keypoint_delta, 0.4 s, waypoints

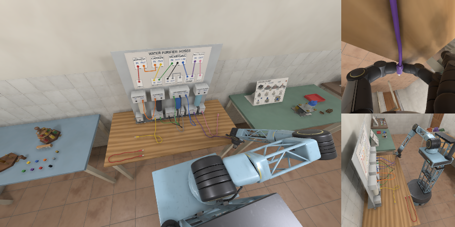R 693 1090 521, 51 86 11, 53 -41 74, 8, tips 0 -13 156, 30 107 170, 0 18 156, -30 107 170. Base. Head -16 50. Camera 1886, 0 77 64, 100 0 0

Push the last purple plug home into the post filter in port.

R486482496503498506494505494t500510495i500489506m500479491r500490505 B500500500
